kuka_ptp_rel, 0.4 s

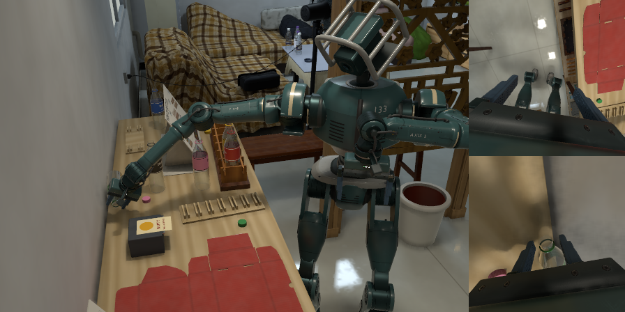R joints 64 83 -103 48 -108 49 -38, 256 -844 36, -14 -59 -80, 44 -76 48, 48. L joints 105 19 -86 97 105 -97 79, 413 25 290, 0 0 -100, 0 -100 0, 110. Torso joints 381. Base. Camera 1450 -24 971, -84 -25 -48, -26 96 -4

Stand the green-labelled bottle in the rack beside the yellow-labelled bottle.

R: PTP_REL {A1 -0.61, A2 -0.71, A3 -0.28, A4 -0.90, A5 0.37, A6 -0.58, A7 0.14}
